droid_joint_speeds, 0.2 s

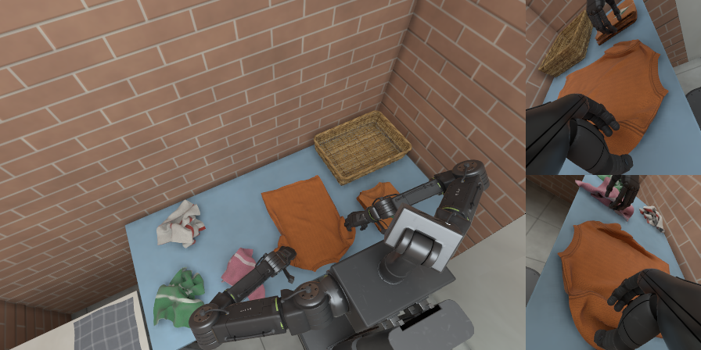R joints 76 67 -120 140 36 -40 29, 293 -149 85, -5 -8 -100, 47 88 -10, 33, tips 13 16 104, 17 62 105, 3 62 105, -10 62 102, -23 64 92. L joints 53 75 -95 140 42 -42 15, 292 175 84, -4 9 -99, -48 87 10, 33, tips 13 -16 105, 18 -62 105, 3 -63 105, -11 -63 102, -24 -64 92. Torso joints 779. Base. Camera -13 329 1328, 50 -16 -85, -41 -91 -7

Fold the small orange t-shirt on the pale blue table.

[0.01, 0.01, 0.01, -0.01, 0.05, 0.01, -0.04, 0.58, 0.000, 0.000, 0.000, 0.000, 0.000, 0.000, 0.000, 0.000, 0.000, 0.000, 0.000, 0.000, 0.000, 0.000, 0.000, 0.01, 0.01, 0.01, -0.02, 0.06, 0.03, -0.07, 0.58, 0.000, 0.000, 0.000, 0.000, 0.000, 0.000, 0.000, 0.000, 0.000, 0.000, 0.000, 0.000, 0.000, 0.000, 0.000, 0.000, 0.000, 0.000, 0.00]
